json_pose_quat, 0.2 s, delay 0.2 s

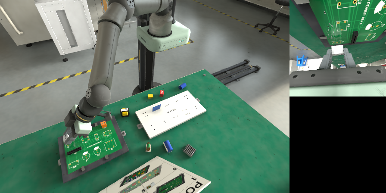R 495 -671 71, -1 -69 -72, 100 -2 2, 29. Camera 825 -525 578, -57 31 -76, 46 89 2
{"arm": {"position": [0.495, -0.671, 0.071], "rotation": [0.266, 0.666, 0.646, -0.262], "gripper": 0.029}}

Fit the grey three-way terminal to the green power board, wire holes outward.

{"arm": {"position": [0.492, -0.679, 0.067], "rotation": [0.267, 0.656, 0.652, -0.270], "gripper": 0.001}}
